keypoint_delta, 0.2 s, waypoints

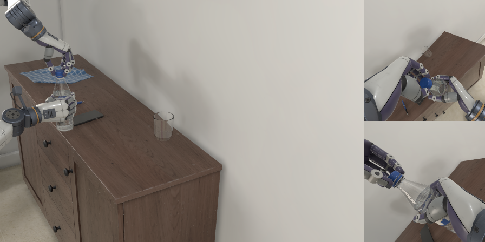R -383 668 1518, 18 -2 98, 98 -4 -18, 38, tips 15 6 126, 21 64 125, 4 55 126, -13 59 122, -28 71 110. L -391 568 1488, 0 100 0, -95 0 -32, 21, tips 9 -26 123, 26 -59 125, 4 -64 126, -12 -56 122, -27 -58 110. Camera 882, 1 44 90, 100 -3 0

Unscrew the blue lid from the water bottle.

R500500500517499498486501503t499522500i499488496m500495498r502495498l501498500 L500500500518499501480499501t513462484i494521490m501517492r500499500l500500500
